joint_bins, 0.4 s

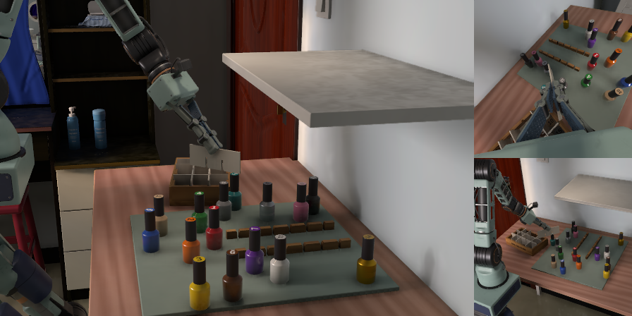R joints -13 16 6 131 -79 38 128, 505 -20 169, 50 -46 -74, -67 -74 0, 2. Torso joints 319. Base. Camera 290 -1277 536, 20 93 -30, 98 -21 0

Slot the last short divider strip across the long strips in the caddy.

114 124 138 143 86 112 144 0 128 128 128 128
